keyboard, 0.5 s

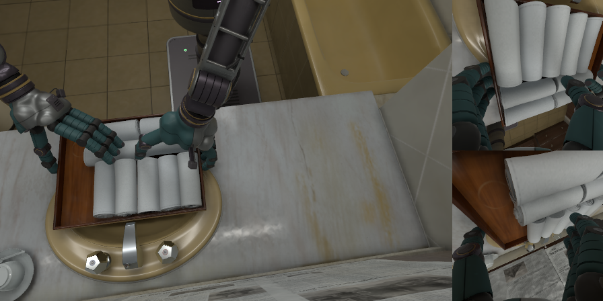R -429 821 272, 40 77 -49, 91 -39 13, 202, tips 0 -126 229, 37 116 235, 0 116 235, -37 116 235. L -147 831 290, -35 93 -13, -92 -37 -10, 179, tips 0 103 232, 37 -103 234, 0 -104 234, -37 -104 233. Camera 914, 2 94 34, 100 -2 0

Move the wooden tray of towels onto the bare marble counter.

R> d23 w3 thumb 0 9 3 L> a17 s2 x7 index 0 5 1 middle 0 4 1 ring 0 5 1
